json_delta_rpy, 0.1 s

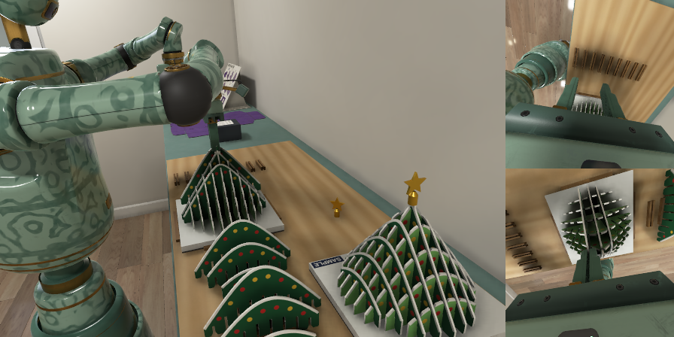R 440 -27 208, 0 -1 -100, 0 -100 1, 2. L 380 280 277, 0 0 -100, 100 0 0, 40. Base. Camera 347 -852 472, 20 90 -38, 97 -25 -8

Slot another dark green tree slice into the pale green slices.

{"right": {"grip": 0.00}}
